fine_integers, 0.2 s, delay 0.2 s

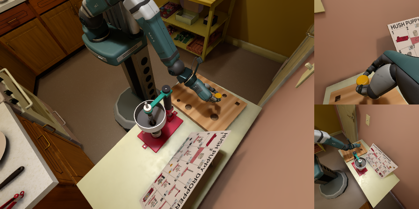R -64 696 163, -61 49 -63, 63 78 0, 14, tips 15 26 124, 15 64 125, 6 44 63. Base. Camera 379 820 788, -31 -43 -85, -68 73 -11
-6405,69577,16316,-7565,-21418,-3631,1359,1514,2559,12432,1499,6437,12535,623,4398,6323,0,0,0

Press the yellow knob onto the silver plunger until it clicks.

-95,66004,23291,-8504,-21290,-3957,0,1655,4502,11918,1781,4542,11916,616,4402,6315,-2,-1,1
